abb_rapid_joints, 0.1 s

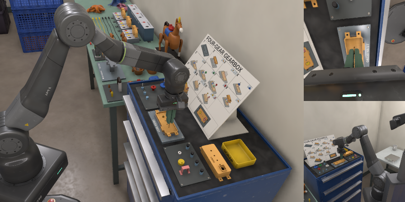R joints -40 43 69 0 68 95, 539 319 64, 0 0 -100, -82 -57 0, 2. Torso joints 499. Base. Camera 658 -455 771, -20 76 -62, 95 29 6
MoveAbsJ [-40.2,42.6,69.4,-0.2,67.8,95.3], vmax, fine, tool0;
g_MoveTo 2.4;
Set_torso [498.7];
Set_base [0.0,0.0,0.0];

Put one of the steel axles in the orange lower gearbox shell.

MoveAbsJ [-40.2,42.7,69.5,-0.2,67.5,95.3], vmax, fine, tool0;
g_MoveTo 0.0;
Set_base [-0.1,-0.1,0.0];
